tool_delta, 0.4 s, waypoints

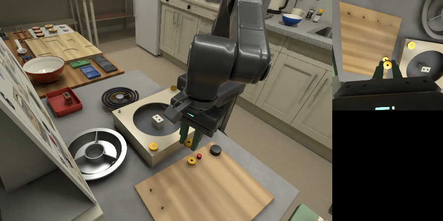R 85 371 321, 0 100 0, -80 0 60, 22. Base. Camera 1345, 5 65 76, 100 -8 0

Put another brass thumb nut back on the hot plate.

R451506488501500395478 B500500500
